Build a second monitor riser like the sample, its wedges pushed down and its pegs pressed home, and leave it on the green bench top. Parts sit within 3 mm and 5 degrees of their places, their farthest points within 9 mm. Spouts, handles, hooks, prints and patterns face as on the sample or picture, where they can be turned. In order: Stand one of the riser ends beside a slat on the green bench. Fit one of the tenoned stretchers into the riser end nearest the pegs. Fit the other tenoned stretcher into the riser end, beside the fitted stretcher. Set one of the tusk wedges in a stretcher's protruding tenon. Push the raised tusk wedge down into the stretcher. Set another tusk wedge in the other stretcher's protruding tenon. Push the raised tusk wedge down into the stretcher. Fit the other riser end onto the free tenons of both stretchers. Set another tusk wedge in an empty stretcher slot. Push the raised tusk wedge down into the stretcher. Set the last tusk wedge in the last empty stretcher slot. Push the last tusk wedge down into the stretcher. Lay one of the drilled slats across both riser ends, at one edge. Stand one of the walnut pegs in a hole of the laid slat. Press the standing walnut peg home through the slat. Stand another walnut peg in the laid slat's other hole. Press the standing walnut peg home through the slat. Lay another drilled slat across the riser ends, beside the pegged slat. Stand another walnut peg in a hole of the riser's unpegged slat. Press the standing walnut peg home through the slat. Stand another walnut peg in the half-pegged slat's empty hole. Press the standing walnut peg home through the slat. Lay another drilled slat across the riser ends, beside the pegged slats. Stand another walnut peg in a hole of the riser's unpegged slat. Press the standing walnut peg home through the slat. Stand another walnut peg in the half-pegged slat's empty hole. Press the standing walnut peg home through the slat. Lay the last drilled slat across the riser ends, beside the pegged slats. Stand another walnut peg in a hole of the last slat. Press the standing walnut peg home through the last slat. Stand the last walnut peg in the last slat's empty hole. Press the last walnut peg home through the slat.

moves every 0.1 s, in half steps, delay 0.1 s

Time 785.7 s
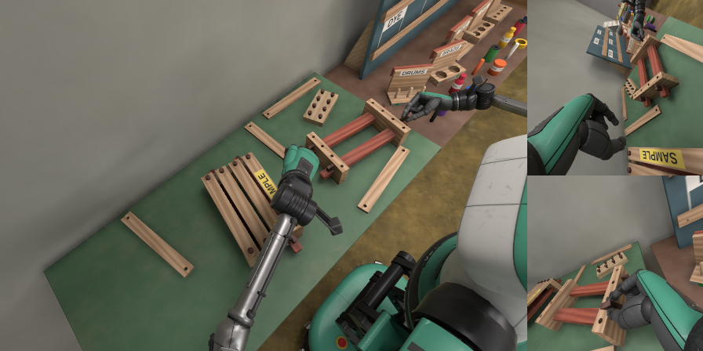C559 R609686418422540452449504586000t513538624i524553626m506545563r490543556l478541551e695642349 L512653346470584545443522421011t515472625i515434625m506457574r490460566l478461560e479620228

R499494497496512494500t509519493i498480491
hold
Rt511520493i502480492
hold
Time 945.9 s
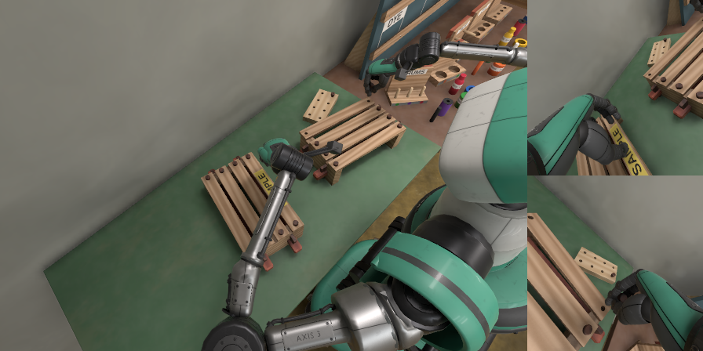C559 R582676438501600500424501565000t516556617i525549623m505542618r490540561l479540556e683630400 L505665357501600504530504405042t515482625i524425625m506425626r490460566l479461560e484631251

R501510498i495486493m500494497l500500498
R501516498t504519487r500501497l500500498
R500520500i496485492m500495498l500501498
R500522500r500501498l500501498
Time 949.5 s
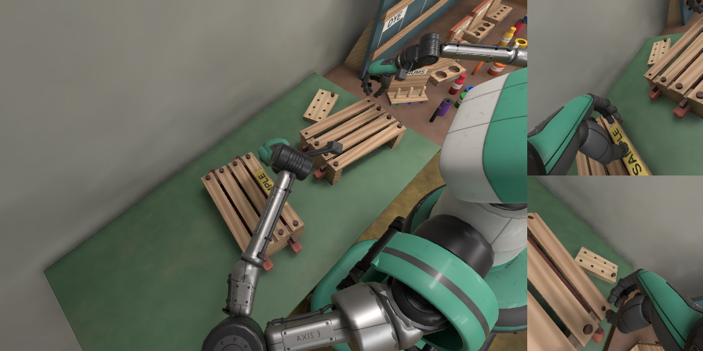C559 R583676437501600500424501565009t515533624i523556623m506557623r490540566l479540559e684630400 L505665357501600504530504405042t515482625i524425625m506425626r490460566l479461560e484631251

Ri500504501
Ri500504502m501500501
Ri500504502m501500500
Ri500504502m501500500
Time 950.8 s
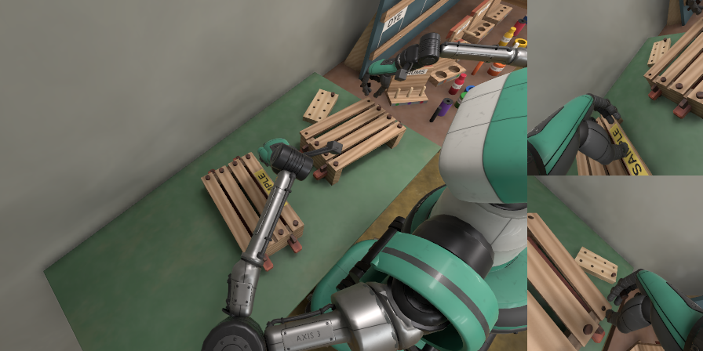C559 R583676437501600500424501565013t515533624i524561625m506561625r490540566l479540559e684630400 L505665357501600504530504405042t515482625i524425625m506425626r490460566l479461560e484631251

Ri500495500m500494499
Rt500504500i500495500m500493499
Rt500504500i500495500
R498500499m500494500
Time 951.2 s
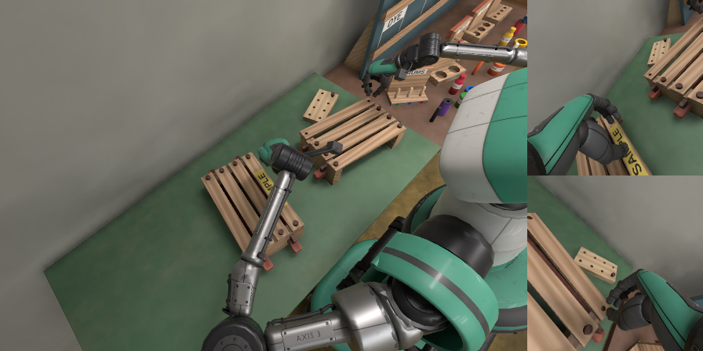C559 R583676437501600500425501566003t515537624i524554625m506557626r490540566l479540559e683630400 L505665357501600504530504405042t515482625i524425625m506425626r490460566l479461560e484631251

R498508499t500504500m500499500
R500516500m500499499
R503520499t501509497i498496498m500495497r500500499
R503520499t503521490i497489495m499488493r500500497l500500498
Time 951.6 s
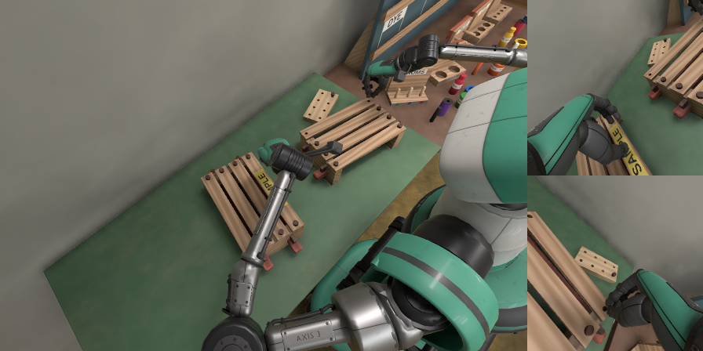C559 R582678437501600500425501566000t515541624i524551625m506554626r490540566l479540559e683630401 L505665357501600504530504405042t515482625i524425625m506425626r490460566l479461560e484631251

R500518500t505533480i495483491m498482489
R500516500t504526486i496487494m499486493r500500497l501500497
R500516500t503516492i496490496m499491496r500500497
R500516500t501506497i498495498m500496498r500500497l501501498
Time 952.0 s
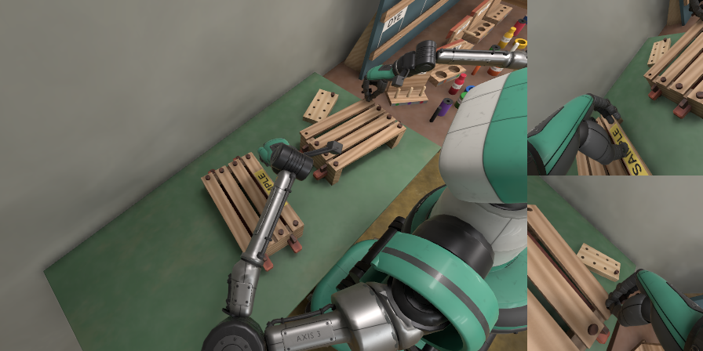C559 R582682437501600500425501566000t515547621i524549625m506550624r490540563l479540557e683631400 L505665357501600504530504405042t515482625i524425625m506425626r490460566l479461560e484631251

R500510500t500497501i499499500m501501501r500500497l500500498
R503510499500500500500t500496500i501501500m501502501r500500497l500500498
Ri501501501m500502501r500501498l500500498
Rt500499500l500501499
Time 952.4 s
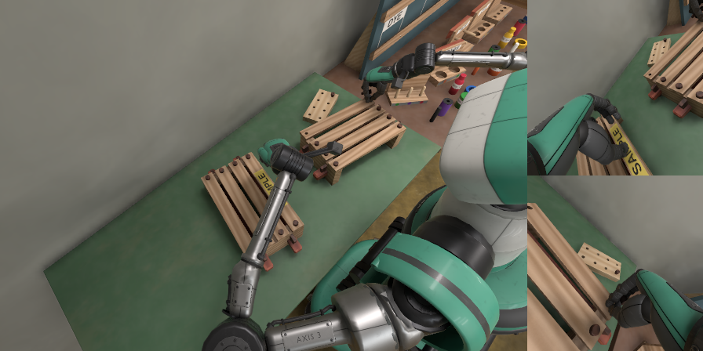C559 R582683437500600501425500566000t514543623i523548625m505551625r490540560l479540554e683631400 L505665356501600504530504405042t515482625i524425625m506425626r490460566l479461560e484631251

Ri501502501r500502500l500501500
R500498500r500501501l500500501
R500480500m499500500
R499470502t501499500i502507502m500501500r500500502l500500501
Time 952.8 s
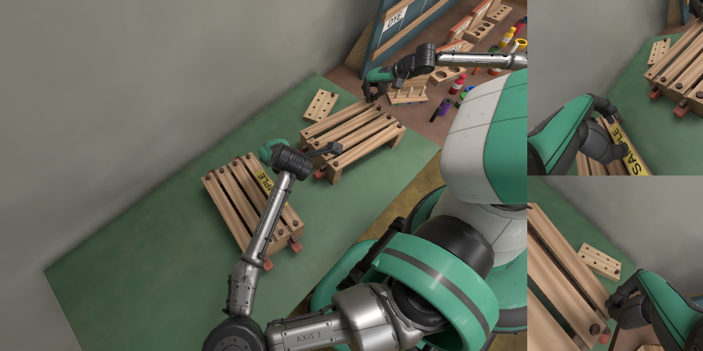C559 R582683437501600500425500566000t513541623i524548625m505552625r490542559l479541553e684631400 L505665356501600504530504405042t515482625i524425625m506425626r490460566l479461560e484631251

R500472500t501495501i502509502m500505501l500500502
R501478498t501491501i501509501m500508501r499500504
R500480500t500492501i501511501m501508500l501498504
R500488500i501511501m501505500r500500502
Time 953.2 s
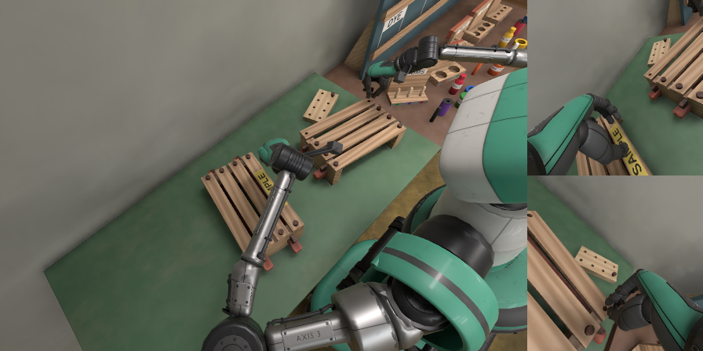C559 R582677437501600500425500566002t514537623i524552626m505556626r490541562l478540555e684630400 L505665357501600504530504405042t515482625i524425625m506425626r490460566l479461560e484631251

Rt500498500i500510500r500500502
Ri500505499l500500502
Rt501501501i498501498
Ri498499498m501499499r500499501
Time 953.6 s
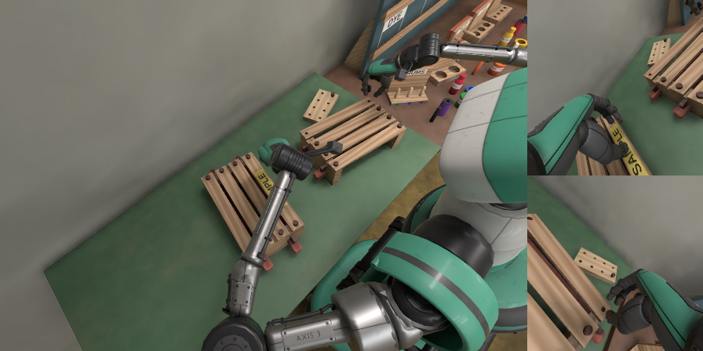C559 R582676437501600500424501566015t514532624i525563627m506562626r490541565l479539559e683630400 L505665357501600504530504405042t515482625i524425625m506425626r490460566l479461560e484631251

Rm501498499
Ri499500499r500499501
hold
Ri499501500m501497499
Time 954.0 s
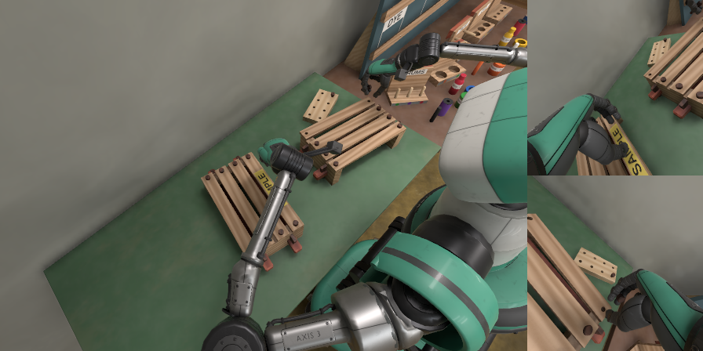C559 R582676437501600500425501566013t515533625i524560624m506562626r490540566l479539560e683630400 L505665357501600504530504405042t515482625i524425625m506425626r490460566l479461560e484631251

hold
Rt500505500i500502502m500495500
Rt500506500i500500502m500494500
R503500499t500506499i500499501m500494499
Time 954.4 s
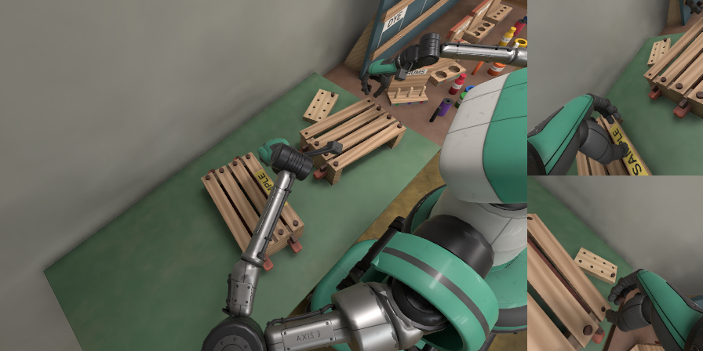C559 R582676437501600500425501566012t515534625i523560624m506562626r490540566l479539560e683630400 L505665357501600504530504405042t515482625i524425625m506425626r490460566l479461560e484631251

Rt500506500i500496501m500492499
Rt500505500i500496501m500493499
Ri500496500m500493499
R500502500t500502499i500497499m500497498
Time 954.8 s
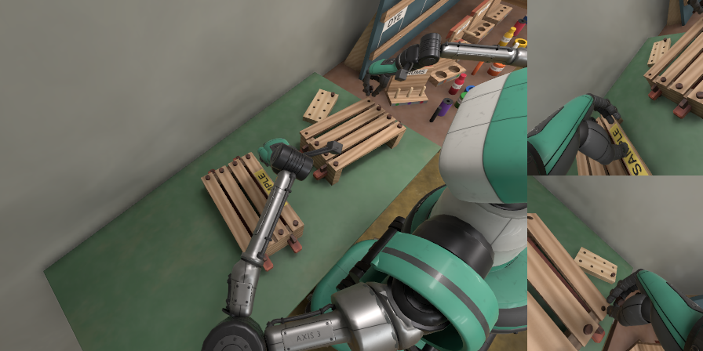C559 R583676437501600500425501566000t515541625i524555626m506556626r490540566l479539560e684630400 L505665357501600504530504405042t515482625i524425625m506425626r490460566l479461560e484631251

R500510500t501513495i499494497m500492496r500500499l500500499
R500516500t503526488i497488495m499487493r500500497l501500497
R498518499t506537478i495482492m499481489
R499518497t506536477i495482491m499482489r500500497
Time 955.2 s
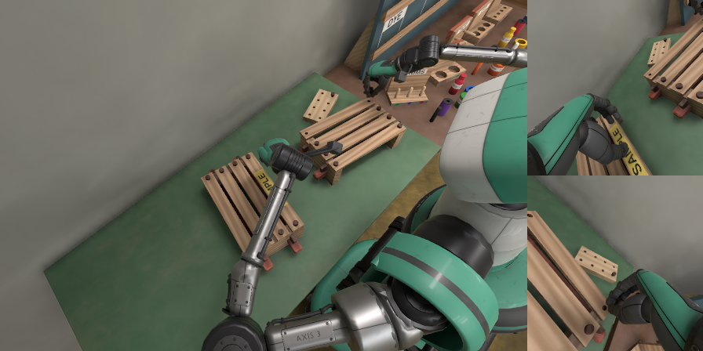C559 R583678437501600500425501566000t515545624i524552624m506553625r490540566l479539559e684630400 L505665357501600504530504405042t515482625i524425625m506425626r490460566l479461560e484631251

R501518498r500500497l501500497
R502518501t505530480
R500518500r500500497
R500516500r500501497l500500498
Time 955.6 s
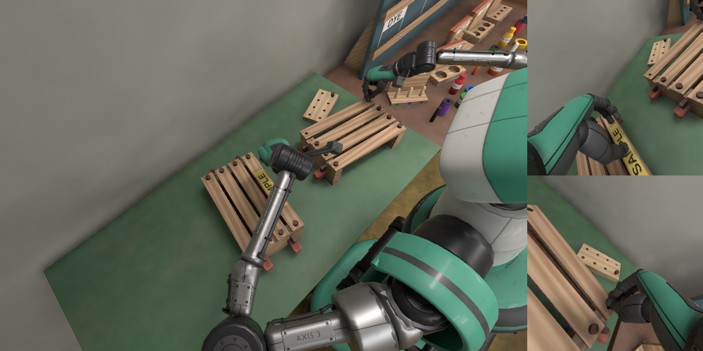C559 R583682437501600500425501566000t515552621i524551624m505549623r490540561l479539555e684631400 L505665357501600504530504405042t515482625i524425625m506425626r490460566l479461560e484631251

Ri495484492l500500498
Rr500501497l500501498
hold
Rr500501498l500501499
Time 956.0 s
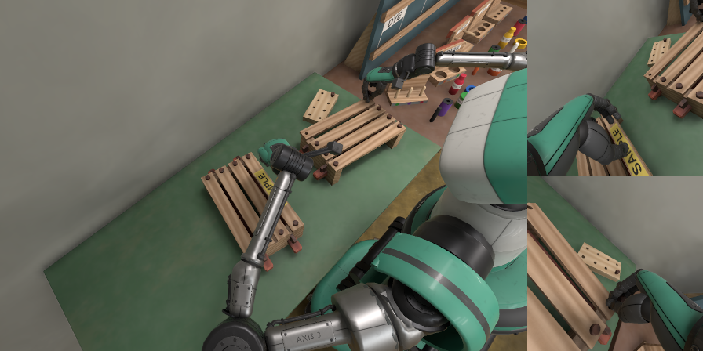C559 R582683437500600501425500566000t515552621i524550624m505549623r490541558l479539553e684631400 L505665356501600504530504405042t515482625i524425625m506425626r490460566l479461560e484631251

R503504499l500501499
R503488499r499501499
R500474500t503521488i497489495m500490494r500501500
R499470502t501505498i499497499m500497499r500500501
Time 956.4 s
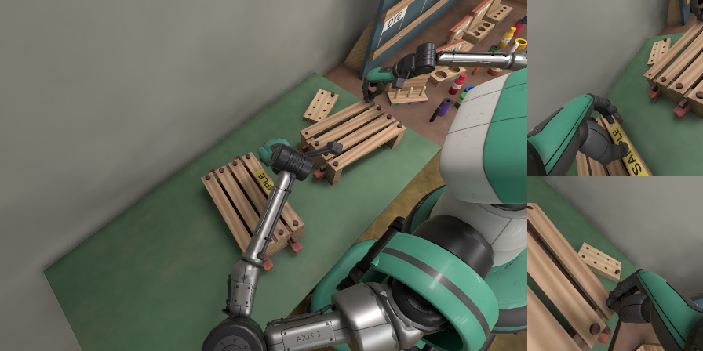C559 R583682437501600500425500566000t515552621i524551625m505549623r490542557l478541552e684631400 L505665357501600504530504405042t515482625i524425625m506425626r490460566l479461560e484631251

R500476500t500499500i500500499m500501500r500499500l500499501
R500480500t501498500i500501499m502502500r500499500
R500482500t500498500i499501499m501502500
Rt500497500m500503500
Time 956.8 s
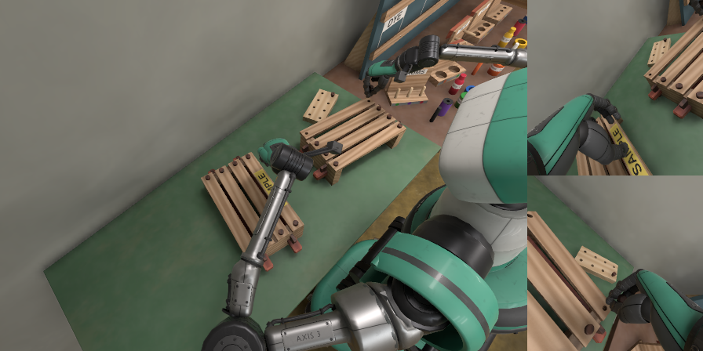C559 R583677437501600500425500566000t515551621i525554625m504550623r490541557l478540552e684630400 L505665357501600504530504405042t515482625i524425625m506425626r490460566l479461560e484631251

Rt499489502i499505500m500509501r500500502l501500502
Rt499485503i500508501m501512502r500498503
Rt499483503i499509501m501514503r500499505l501499505
Ri499507501m501510502
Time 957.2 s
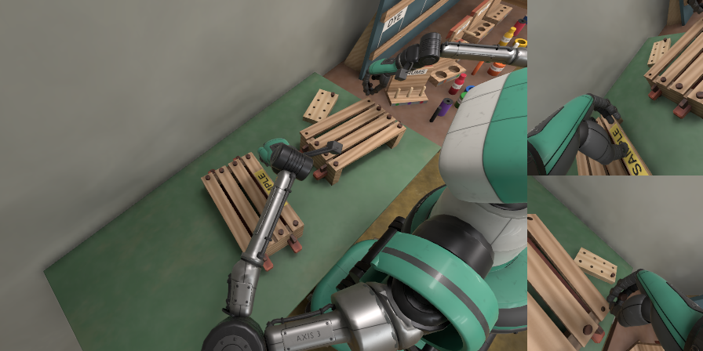C559 R583676437501600500424500566000t515544622i524559625m505558624r490540559l479540554e684630400 L505665357501600504530504405042t515482625i524425625m506425626r490460566l479461560e484631251

Rt500495501i498504500m502505501
Rr500500502l500500502
Ri499500500m502498500r500500502
Ri499500500m502495499r500500502l500500502
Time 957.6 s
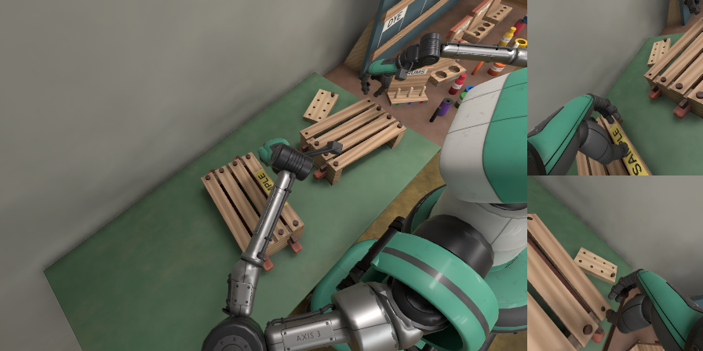C559 R583676437501600500425501566019t514533624i523564625m506569626r490540563l479539558e684630400 L505665357501600504530504405042t515482625i524425625m506425626r490460566l479461560e484631251

Rm502494498r500500502
Rm501493498
Rm501492498
Ri500503501m501491498
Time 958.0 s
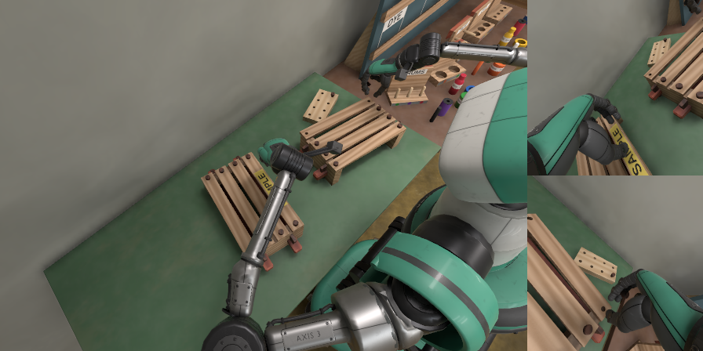C559 R583676437501600500425501566017t515533624i523561625m507568626r490540565l479539559e684630400 L505665357501600504530504405042t515482625i524425625m506425626r490460566l479461560e484631251

Rm500490498
Rm500490497
Ri500505501m500490497
hold
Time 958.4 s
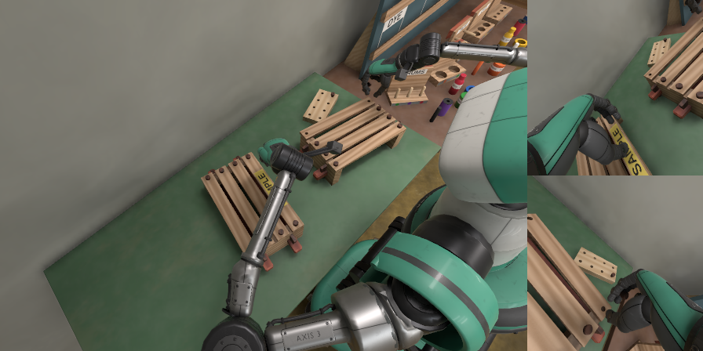C559 R583676437501600500425501566014t515533624i523560625m507565626r490540566l479539560e684630400 L505665357501600504530504405042t515482625i524425625m506425626r490460566l479461560e484631251

Ri500506502m500491497
Ri500506502
Ri500506502
Rm501495498
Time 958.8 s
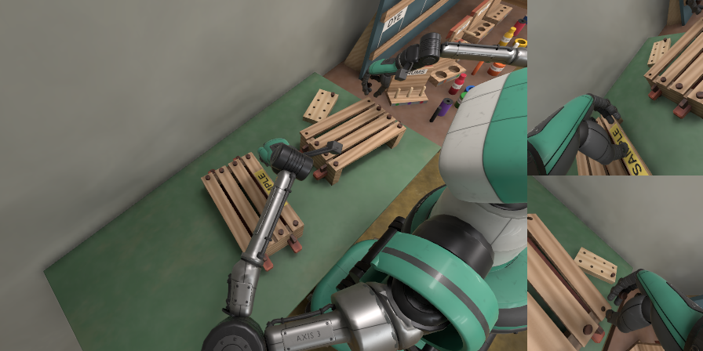C559 R583676437501600500425501566013t515533624i524562626m506560625r490540566l479539560e684630400 L505665357501600504530504405042t515482625i524425625m506425626r490460566l479461560e484631251

Ri499503500m501497499
hold
Ri498497499m501502501
Ri497496499m501504501
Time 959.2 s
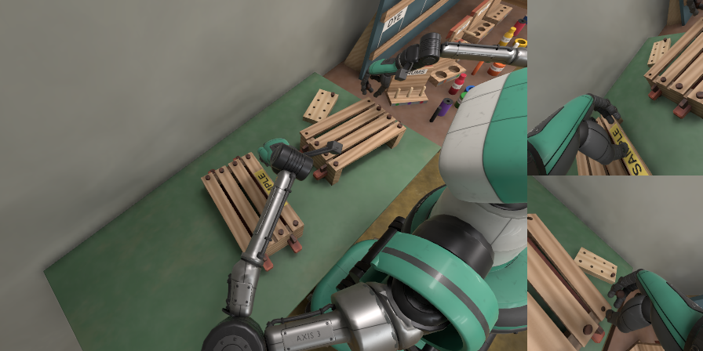C559 R583676437501600500425501566014t515533624i525568627m506555623r490540566l479539560e684630400 L505665357501600504530504405042t515482625i524425625m506425626r490460566l479461560e484631251

Rt500502500i498493499m501501502
Rt500504500i498490499m500499502
R500502500t500504500i499491499
Rt500504500i499491499m500498501
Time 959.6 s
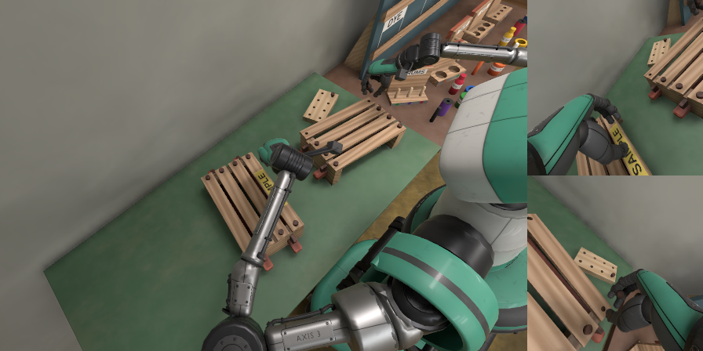C559 R583676437501600500425501566010t515535624i525565626m506554624r490540566l479539560e684630400 L505665357501600504530504405042t515482625i524425625m506425626r490460566l479461560e484631251

Rt500504500i499491499m501497501
Rt500504500i499492499
Rt500504500i499492499
R501508498t500503499i498496498m500499499
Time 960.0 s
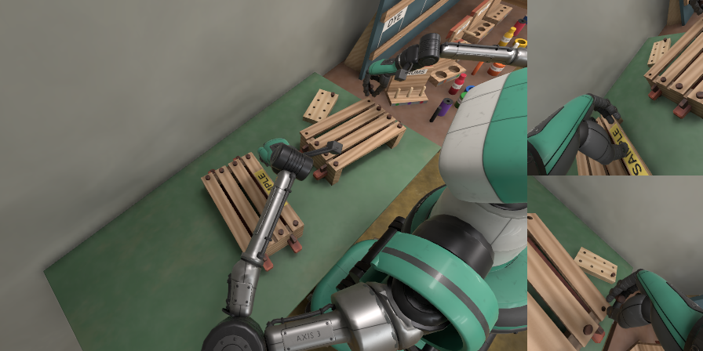C559 R583676437501600500425501566000t515539624i525557626m506551625r490540566l479539560e684630400 L505665357501600504530504405042t515482625i524425625m506425626r490460566l479461560e484631251

R501518498t502515494i497491496m499492496r500501499l500501499
R500520500t504528486i496486494m498484492r500500497l501500497
R500516500t505533482i496484493m498483490l501500497
R500516500t503524489i496489496m499488493r500500497l501501497
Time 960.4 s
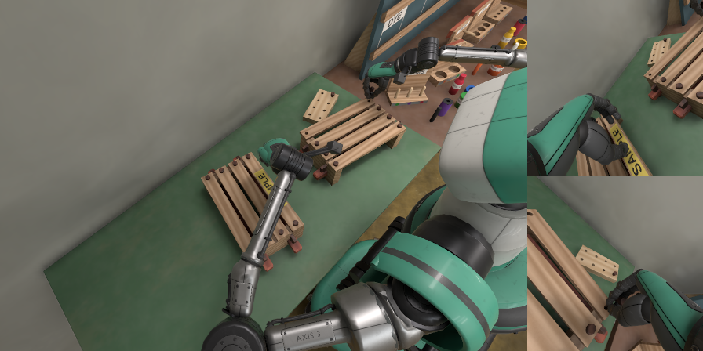C559 R583679437501600500425501566000t515545623i524551624m506549625r490540564l479539558e684630400 L505665357501600504530504405042t515482625i524425625m506425626r490460566l479461560e484631251

R501518498t503521490i497489495r500500497l501501497
R500516500t506533480i497481490m498481488
R500516500t506533479r500500497l500500498
Rl500500498
